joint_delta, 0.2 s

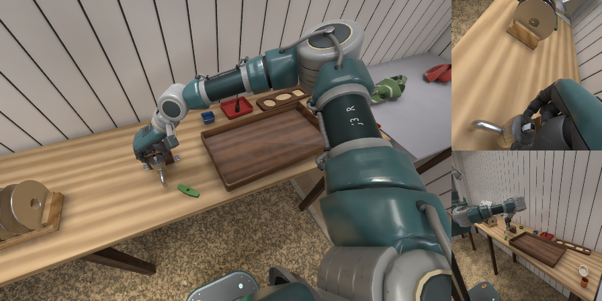R joints 101 29 -116 99 110 -33 -22, 510 55 108, 1 0 -100, 19 98 0, 22, tips 15 21 124, 15 72 125, 6 45 62, -10 42 56, -22 42 51. Torso joints 687. Base. Head -21 52. Camera 124 -30 581, 57 -22 -79, -36 -93 0

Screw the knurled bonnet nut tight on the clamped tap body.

R580468399549361595793485t503522495i503476493m500500500r500500500l500500500 B500500500
